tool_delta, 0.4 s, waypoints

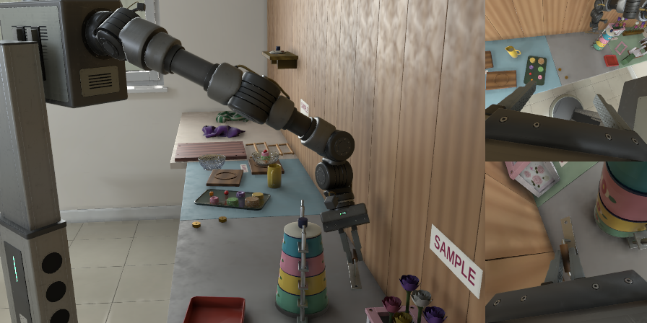R 261 569 1092, 19 85 -49, -95 28 12, 13. L -324 127 1654, 53 78 -33, -43 -8 -90, 110. Base. Camera 659, 0 28 96, 100 2 0

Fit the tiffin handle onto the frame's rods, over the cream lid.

R580458355508491498487 L499500499500500500500 B500500500
